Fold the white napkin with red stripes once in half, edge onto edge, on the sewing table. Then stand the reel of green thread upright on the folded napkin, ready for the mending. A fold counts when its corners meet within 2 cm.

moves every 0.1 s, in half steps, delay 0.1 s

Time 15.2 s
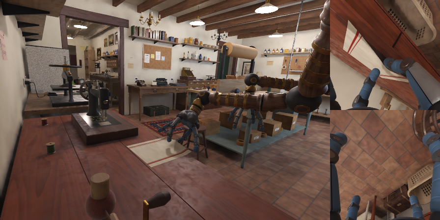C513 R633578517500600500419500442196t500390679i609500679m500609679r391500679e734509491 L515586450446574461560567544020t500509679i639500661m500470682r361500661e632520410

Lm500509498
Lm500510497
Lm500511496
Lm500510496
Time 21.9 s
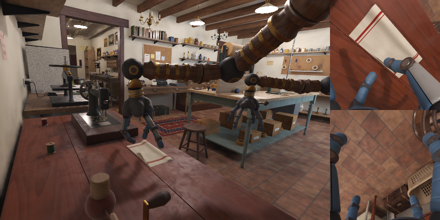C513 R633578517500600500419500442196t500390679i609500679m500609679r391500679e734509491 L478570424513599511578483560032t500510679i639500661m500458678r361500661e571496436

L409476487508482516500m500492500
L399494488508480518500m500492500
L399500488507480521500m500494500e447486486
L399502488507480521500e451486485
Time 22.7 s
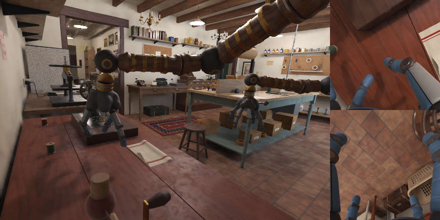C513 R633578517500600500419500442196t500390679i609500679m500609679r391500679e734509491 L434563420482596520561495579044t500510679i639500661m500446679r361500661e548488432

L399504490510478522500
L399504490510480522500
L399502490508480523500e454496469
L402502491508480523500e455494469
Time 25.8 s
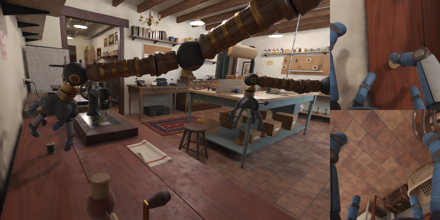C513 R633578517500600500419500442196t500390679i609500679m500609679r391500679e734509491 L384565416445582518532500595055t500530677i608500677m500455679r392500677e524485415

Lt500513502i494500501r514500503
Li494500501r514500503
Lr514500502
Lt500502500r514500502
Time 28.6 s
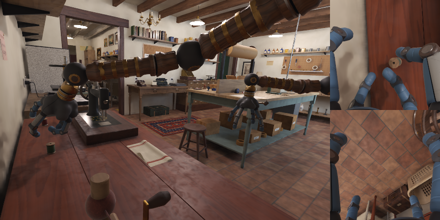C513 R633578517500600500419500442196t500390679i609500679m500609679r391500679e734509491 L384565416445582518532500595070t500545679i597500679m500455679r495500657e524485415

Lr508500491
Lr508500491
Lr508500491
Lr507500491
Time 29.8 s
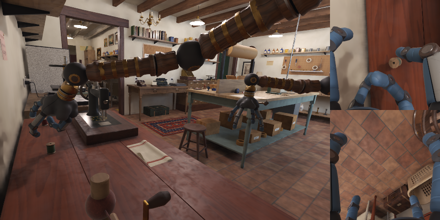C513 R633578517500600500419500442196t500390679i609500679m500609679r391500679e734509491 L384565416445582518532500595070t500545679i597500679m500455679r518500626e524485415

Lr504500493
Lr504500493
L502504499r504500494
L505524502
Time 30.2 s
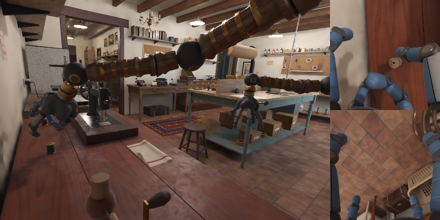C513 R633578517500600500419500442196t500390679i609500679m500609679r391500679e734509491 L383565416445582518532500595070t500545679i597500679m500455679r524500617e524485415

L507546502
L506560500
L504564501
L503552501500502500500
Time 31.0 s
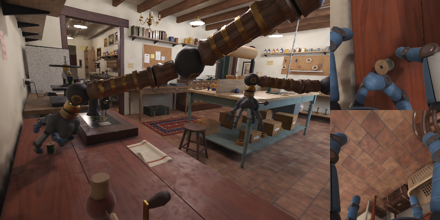C513 R633578517500600500419500442196t500390679i609500679m500609679r391500679e734509491 L384583417446582519532500595070t500545679i597500679m500455679r526500614e522492408

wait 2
Lt500493503m500506501
hold
Lt500493502
Lt500491501m500506501
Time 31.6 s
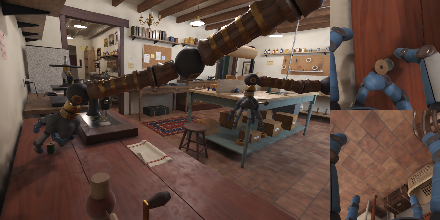C513 R633578517500600500419500442196t500390679i609500679m500609679r391500679e734509491 L384583417446582519532500595065t500542681i597500679m500457679r526500614e522492408

Lt500489500m500506501
Lt500488499
Lt500487497m500506501
Lm500506500
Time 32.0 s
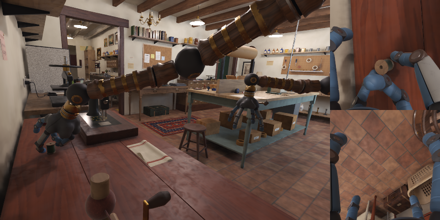C513 R633578517500600500419500442196t500390679i609500679m500609679r391500679e734509491 L384582417446582519532500595046t500530682i597500679m500464681r526500614e522492408

Lt500495498m500506500
Lm500507499
Lm500508499
Lm500508498
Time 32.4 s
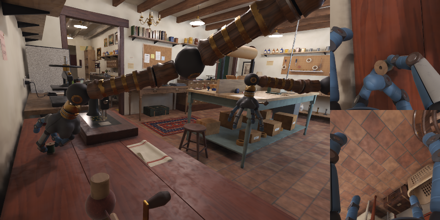C513 R633578517500600500419500442196t500390679i609500679m500609679r391500679e734509491 L384582417446582519532500595029t500520679i597500679m500471681r526500614e522492408

Lm500509498
Lm500510496
Lt500497499m500511496
Lt500495498m500512494
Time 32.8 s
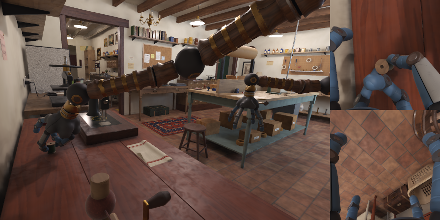C513 R633578517500600500419500442196t500390679i609500679m500609679r391500679e734509491 L384582417446582519532500595026t500522680i597500679m500476681r526500614e522492408

Lt500493497m500512494
L502496499t500491496m499512494
L504482499e499488509
L510464499
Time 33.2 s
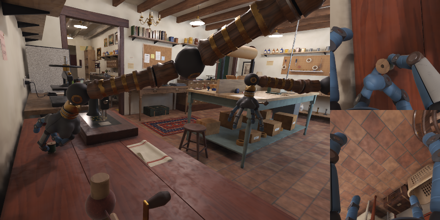C513 R633578517500600500419500442196t500390679i609500679m500609679r391500679e734509491 L385582417446582519532500595024t500522680i597500679m500478680r526500614e522492408

L534450501
L565452503t500497498m502505498
L589470506t500495497m503507497
L599488506t500493496m503510495
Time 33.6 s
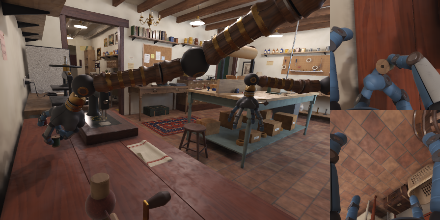C513 R633578517500600500419500442196t500390679i609500679m500609679r391500679e734509491 L392574418446582519533499595025t500522680i597500679m499477680r526500614e531491418

L603498505t500491496m502511495e595524548
L603500505t500490495m500512494e595520542
L603502505t500488495m498512494e596520535
L605502504
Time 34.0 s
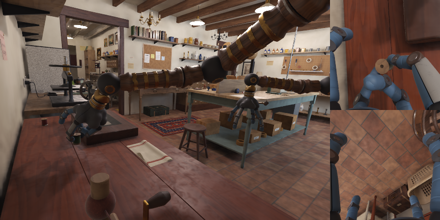C513 R633578517500600500419500442196t500390679i609500679m500609679r391500679e734509491 L411572419445581519532500595024t500521679i597500679m502477680r526500613e553497429

L603502505
L603502505
L603502505
L603502505
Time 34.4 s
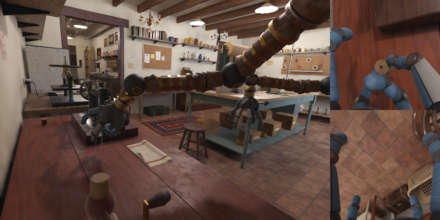C513 R633578517500600500419500442196t500390679i609500679m500609679r391500679e734509491 L434572421445581519532500595024t500519679i597500679m500475681r526500613e575502433

L604502507e597496513
L603502505
L603502505
L601504506
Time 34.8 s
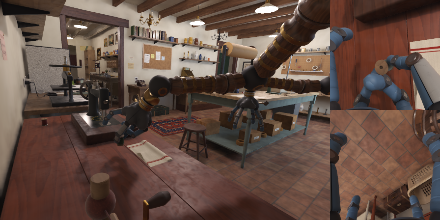C513 R633578517500600500419500442196t500390679i609500679m500609679r391500679e734509491 L459572423445581519532500595024t500519679i597500679m500475681r526500613e598503435

L590520505
L575538502497498499500
L544544500
L519538500499500498500
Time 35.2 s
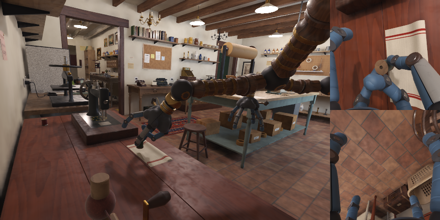C513 R633578517500600500419500442196t500390679i609500679m500609679r391500679e734509491 L477575424445581519532500595024t500519679i597500679m500475681r526500613e618502433

L506526498
L499512498
L499504498
hold
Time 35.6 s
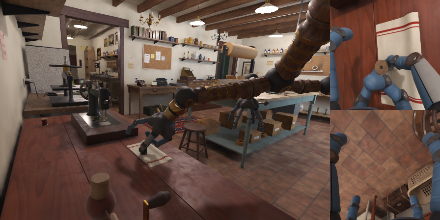C513 R633578517500600500419500442196t500390679i609500679m500609679r391500679e734509491 L481582424445582518532501595024t500519679i597500679m500475681r526500613e620504432

hold
Lt500507499m500494500
hold
Lt500507499
Lt500508499m500494500
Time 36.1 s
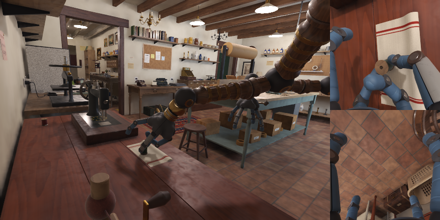C513 R633578517500600500419500442196t500390679i609500679m500609679r391500679e734509491 L481582424445582518532501595031t500523678i597500679m500472681r526500613e620504432

Lt500508499m500494500
Lt500511500m500494499
Lt500513502m500494499
Lt500512502m500494499
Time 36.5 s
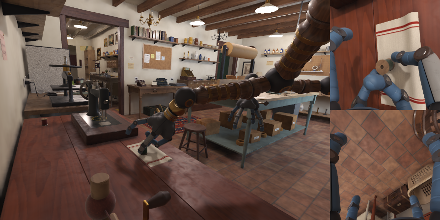C513 R633578517500600500419500442196t500390679i609500679m500609679r391500679e734509491 L481582424445582518532501595048t500533677i597500679m500466680r526500613e619504432

Lm500494499
Lm500494499
Lm500495500
Lm500496500
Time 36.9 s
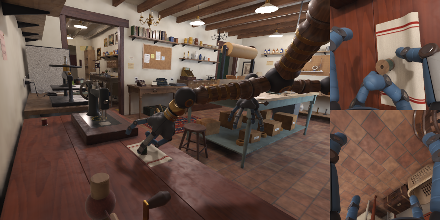C513 R633578517500600500419500442196t500390679i609500679m500609679r391500679e734509491 L481582424446582518532501595066t500545679i597500679m500459679r526500613e619504432

hold
hold
L499500496
hold
L499500496
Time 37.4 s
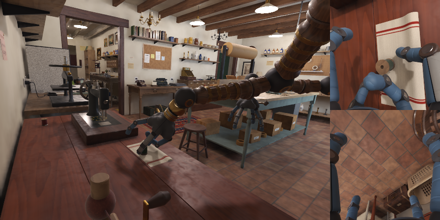C513 R633578517500600500419500442196t500390679i609500679m500609679r391500679e734509491 L481582424445582518532501595070t500545679i597500679m500455679r526500613e619504432

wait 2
L499500498
L499490498
L500474500
L502450499502500499500
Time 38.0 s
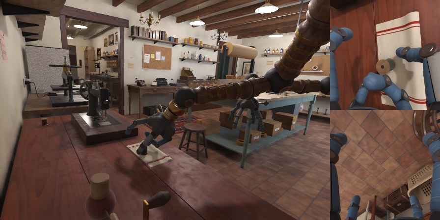C513 R633578517500600500419500442196t500390679i609500679m500609679r391500679e734509491 L481582424446582518532501595070t500545679i597500679m500455679r526500613e619504432

L501428497
L511418494
L526414489
L543422483
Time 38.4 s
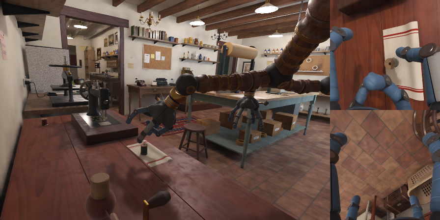C513 R633578517500600500419500442196t500390679i609500679m500609679r391500679e734509491 L482567424446582519532500595070t500545679i597500679m500455679r526500613e621497436

L558438478
L558454478
L547470482
L530484488
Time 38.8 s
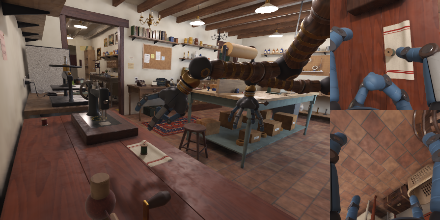C513 R633578517500600500419500441196t500390679i609500679m500609679r391500679e734509491 L494553420445582519532500595070t500545679i597500679m500455679r526500613e631490437

L511494494
hold
hold
hold
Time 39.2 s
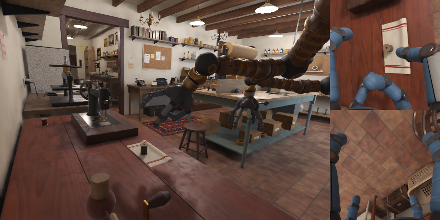C513 R633578517500600500419500442196t500390679i609500679m500609679r391500679e734509491 L497551419446582519532500595070t500545679i597500679m500455679r526500613e634489437

hold
hold
hold
hold
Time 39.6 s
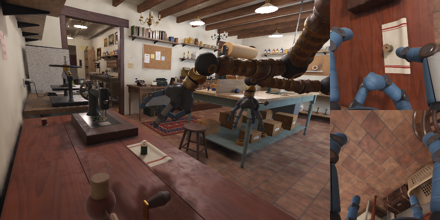C513 R633578517500600500419500442196t500390679i609500679m500609679r391500679e734509491 L497551419446582518532500595070t500545679i597500679m500455679r526500613e634489437

hold
hold
hold
hold
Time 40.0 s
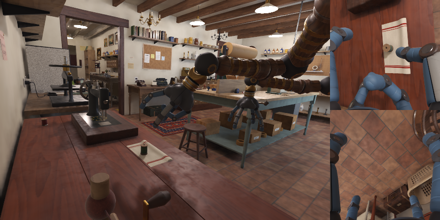C513 R633578517500600500419500442196t500390679i609500679m500609679r391500679e734509491 L497551419446582518532500595070t500545679i597500679m500455679r526500613e634489437

done
